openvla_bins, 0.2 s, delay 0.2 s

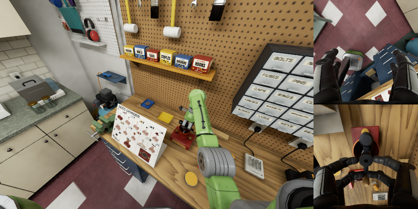R 216 147 731, 0 75 66, 61 -53 59, 29, tips 18 -22 131, 18 23 132, -18 10 128, -18 -10 128. L -673 381 386, 0 75 66, -19 -65 73, 126, tips 18 74 147, 18 -74 147, -18 -74 147, -18 74 147. Base. Head -2 42. Camera 793, 0 -75 -66

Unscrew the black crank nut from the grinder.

128 128 128 128 128 128 76 128 128 128 128 128 127 128 133 129 128 124 129 128 128 128 128 128 128 255 128 128 128 128 128 128 128 128 128 128 128 128 128 128 128 128 128
